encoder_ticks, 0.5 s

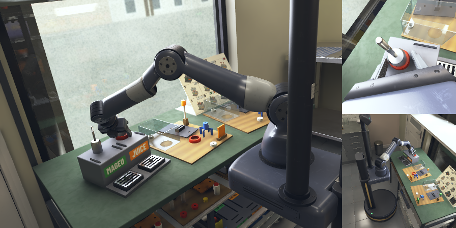R joints -35 70 43 -46 67 -80, 678 255 124, 46 -49 -74, -73 -69 0, 66. Torso joints 586. Base. Camera -348 718 620, 75 -55 -37, -62 -77 -13
1648,2846,2540,1528,2815,1142,66,586,0,0,2048

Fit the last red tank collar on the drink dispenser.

1648,2817,2539,1537,2837,1119,66,586,0,0,2048
